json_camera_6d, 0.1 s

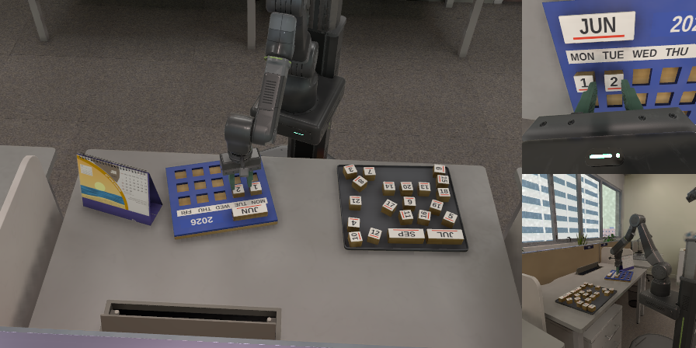R -59 28 1820, -1 66 75, -97 17 -16, 39. Base. Camera 1448, 1 -66 -75
{"arm": {"position": [-0.059, 0.028, 1.820], "rotation": [0.230, 0.728, -0.646, -0.973, 0.168, -0.158], "gripper": 0.039}, "base": [0.000, 0.000, 0.000]}

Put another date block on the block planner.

{"arm": {"position": [-0.005, 0.008, 1.819], "rotation": [0.438, 0.676, -0.593, -0.899, 0.321, -0.297], "gripper": 0.040}, "base": [0.000, 0.000, 0.000]}
